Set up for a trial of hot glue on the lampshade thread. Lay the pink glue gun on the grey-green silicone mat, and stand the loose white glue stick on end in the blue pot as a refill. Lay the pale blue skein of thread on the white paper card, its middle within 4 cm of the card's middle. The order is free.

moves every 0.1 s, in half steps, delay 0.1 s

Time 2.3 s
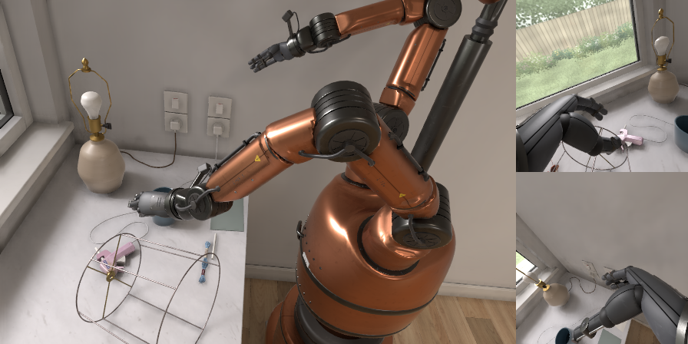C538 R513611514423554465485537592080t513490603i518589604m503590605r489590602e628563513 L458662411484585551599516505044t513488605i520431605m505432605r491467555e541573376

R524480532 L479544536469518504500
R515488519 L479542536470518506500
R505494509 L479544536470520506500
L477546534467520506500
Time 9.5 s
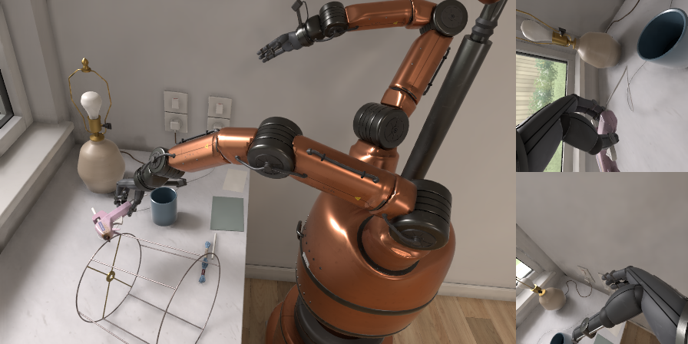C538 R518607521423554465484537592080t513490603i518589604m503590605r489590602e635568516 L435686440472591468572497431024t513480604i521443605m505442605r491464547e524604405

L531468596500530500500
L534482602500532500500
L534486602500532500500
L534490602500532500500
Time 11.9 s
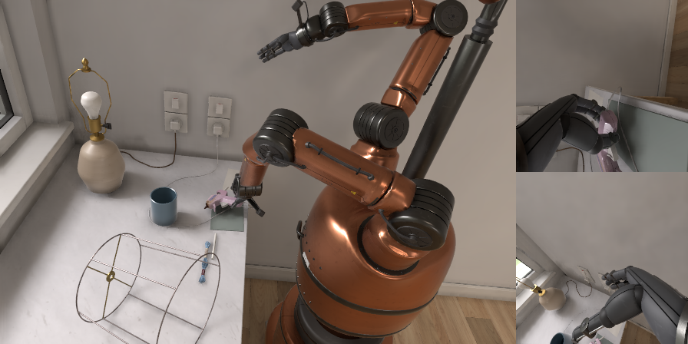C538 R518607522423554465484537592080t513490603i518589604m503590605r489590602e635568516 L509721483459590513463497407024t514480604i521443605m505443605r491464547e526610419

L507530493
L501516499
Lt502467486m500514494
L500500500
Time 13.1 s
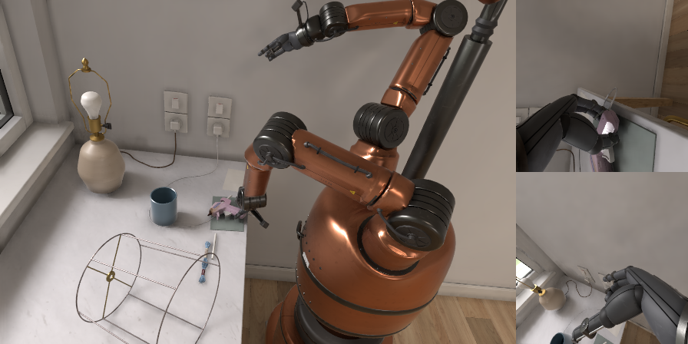C538 R518607521423554465484537592062t513490603i513589604m505540577r491537579e635568516 L512727480459591513463496407024t514480604i521443605m506443604r491464547e527614421

Rm500497493
Rm500499495r500500495
Rt500505501i500494501 Lt501474491i497515495m499510496
Rt500510499i500486495m500501498 Lt500491498i499505499m500504499
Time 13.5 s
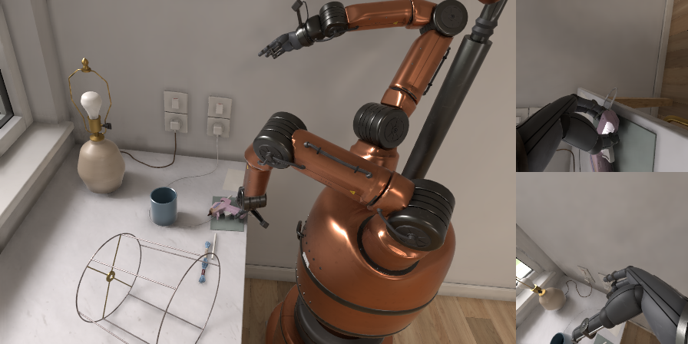C538 R518607521423554465484537592060t513490603i513588604m505536563r491534556e635568516 L512727480459591513463496407025t514480604i521443605m506443604r491464547e527614421

Rt500512495i500485490 Lt500501500i500499500m500499500
Rt500513488i500488487 Lt500503500i501497500m500497500
Rt500511488i501491492 L500500500t500504500i500495500m500495500
Rt500511492i501490497 Lt500512499i500486499m500485500r500501504
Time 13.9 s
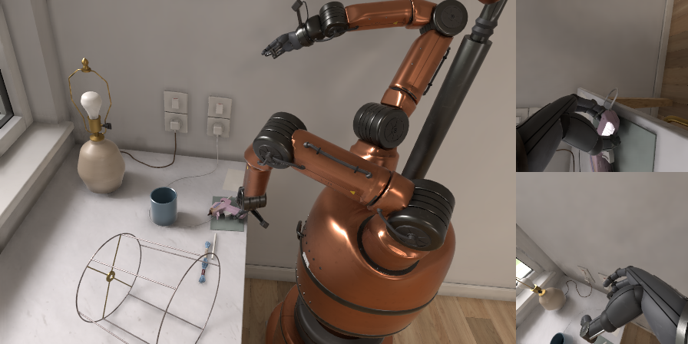C538 R518607521423554465484537592034t513506596i513569593m505537562r491534555e635568516 L512727480460591513463496407030t514483605i521441606m506440604r491464547e527614421

Rt501511496i501492499 Lt499510500i499489500m500489501
Rt501507499i500497499 Lt499506500m500494501r500501504
Rt500503499i501494498m500500499r500500499 Lt499501500r500501504
Rt500499500i500499500m501500500r501500500 Lr500501504
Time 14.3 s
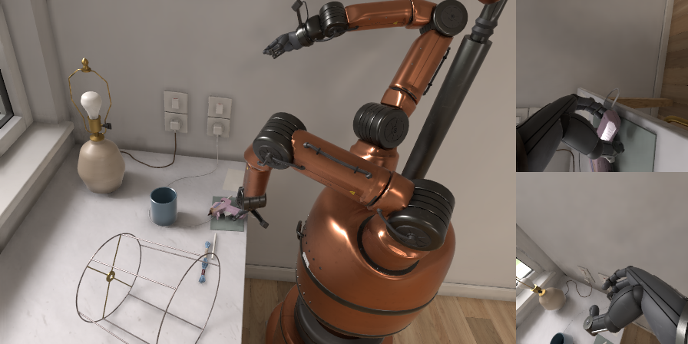C538 R518607521423554465484537592019t514517591i514561591m505537562r491534555e635568516 L512728480460591513463496407051t513493604i520429606m506429605r491465551e526614421

Rt500501500m500500501r500500501 Lt500499500i500501500
Rt500503499i500497499m500499500r500499500 Lr500500502
Rt500502500i500501500m499500500r499500500
hold
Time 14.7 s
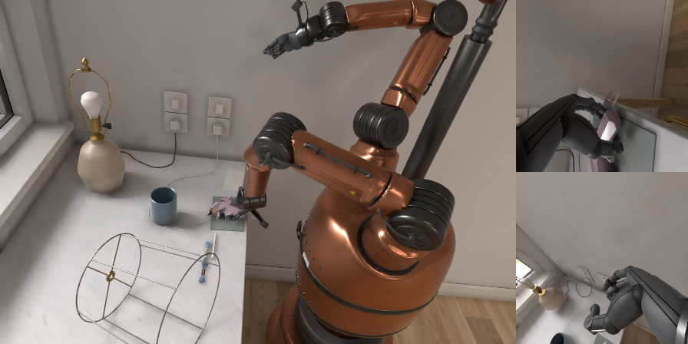C538 R518607521423554465484537592015t514519590i514558591m505536562r492533555e635568516 L512727480460591513463496407050t512492604i520429606m506429606r491466555e526614421

R499500499
R493512490503496500500r501500500
R484526479507490499500m501500500 L500496500
R470546468513482499500 L500482500
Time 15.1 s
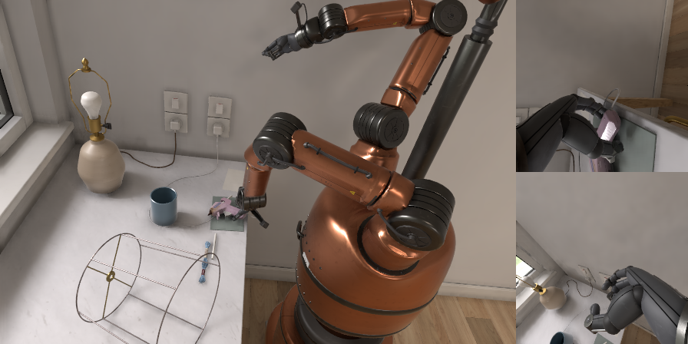C538 R517609520424554464482535592017t514519591i514560591m505537562r492534555e634567516 L512727480460591513463496407050t512492604i520430606m506429606r491466555e526614421

R458562454516474499500 L500464497
R454572444517470498500 L499438484500498500500
R454576441517468498500e411468492 L499420469500494500500
R459576443516470496500e407480501 L498420450500490500500
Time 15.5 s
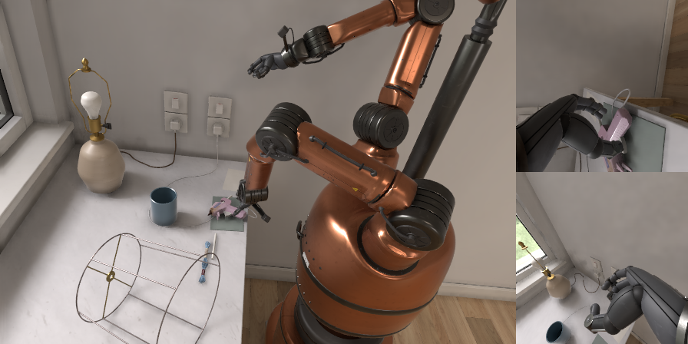C538 R508623510432560457465525590017t514519591i514560591m506537562r492534555e622560513 L512717478459591512464496407050t512492604i520430606m506429606r491466555e527607419

R461572446516472496500 L500428438500488500500
R468560453513476499500 L500444441500488500500
R475546461511480501500 L499458449500490500500
R482538468511484501500 L499468455500490500500
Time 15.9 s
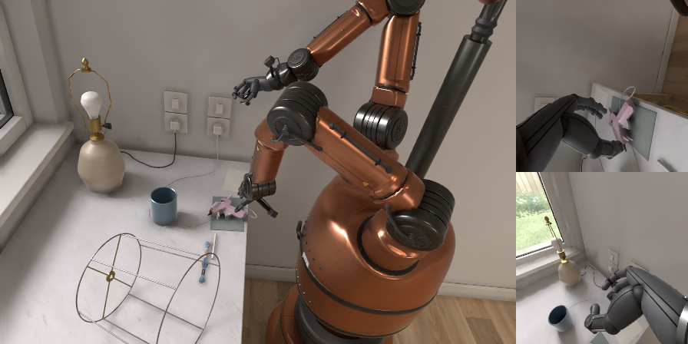C538 R500638498443566451447515583017t514519591i514560591m506537562r492534555e598555509 L512703464458590509473497404050t512492604i520430606m506429606r491466555e531589409

R483536472510484499500 L499468457500490500500
R478546464513480499500e409486421 L498460445500488500500
R471566448517474498500e387504427 L498446426500486500500
R470580435517470498500e377522434 L498438415500484500500
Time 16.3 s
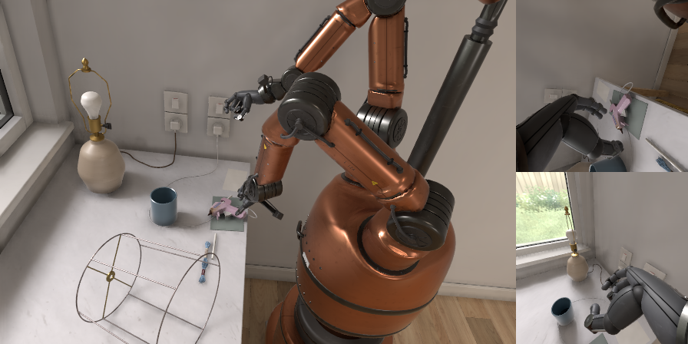C538 R496647491450571450437509577017t514519591i514560591m506537562r492534555e585552497 L511695454457590506480497402050t512492604i520430606m506429606r491466555e534582403

R473582429517466498500e383534434 L497438411499482499500
R479582430517466498500 L497438411499482499500
R482582430517468498500 L497438411500482500500
R488582430519468497500 L498438409500482500500e564454419
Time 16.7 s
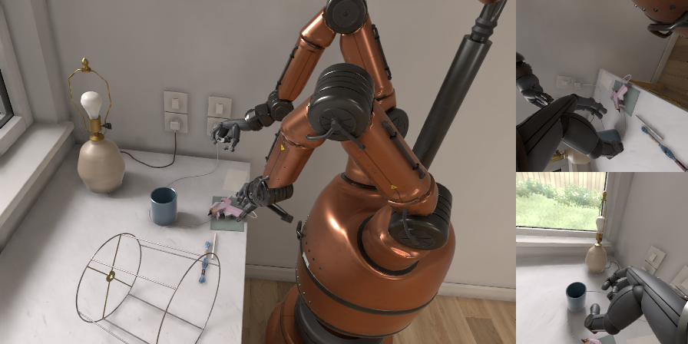C538 R492666476464578449420501560017t514519591i514560591m506537562r492534555e559559483 L511682435457590500493497400050t512492604i520430606m506429606r491466555e543570386

R490580430520468498500 L498440409500482500500
R495580429518468499500 L498440409500482500500
R502580428517468498500 L497440411500482500500
R505580428517468498500e457568423 L497440411500482500500
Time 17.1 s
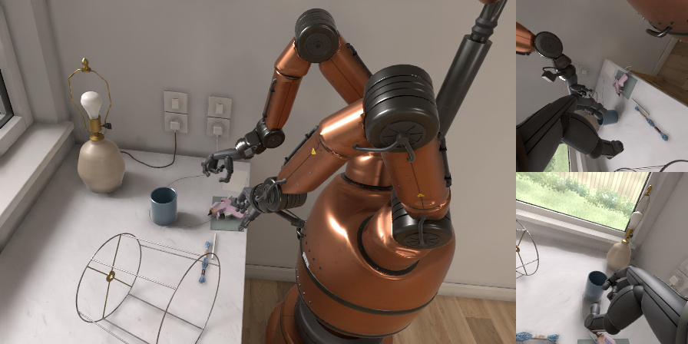C538 R490684461477585453408496538017t514519591i514560591m506537562r492534555e543572468 L510669415458590495507497400050t512492604i520430606m506429606r491466555e558561368

R505578431517470498500 L495442412500482500500
R503580432517472498500 L495444412499482499500
R502582434516472499500 L497444411499482499500
R501586439513476499500 L498444409500482500500
